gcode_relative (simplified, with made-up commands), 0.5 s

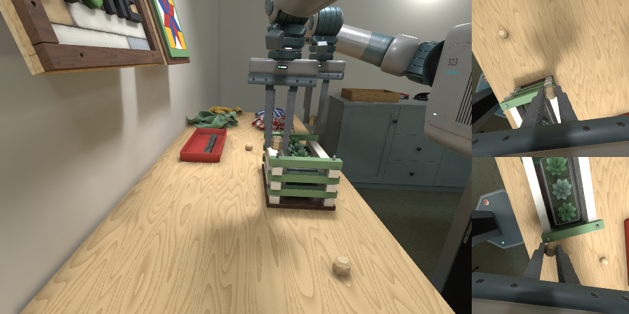R 438 -127 959, 0 0 -100, 91 -41 0, 25. L 569 108 959, 0 1 -100, 98 -20 0, 25. Base. Camera 644 653 1127, 2 -94 -35, -100 -3 3

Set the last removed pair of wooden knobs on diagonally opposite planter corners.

T1 G91 G1 X-0.1 Y7.7 Z-2.5 A0.0 B0.0 C2.8 S0.0
T2 G91 G1 X-2.2 Y-3.8 Z-2.5 A0.0 B0.0 C1.8 S0.0
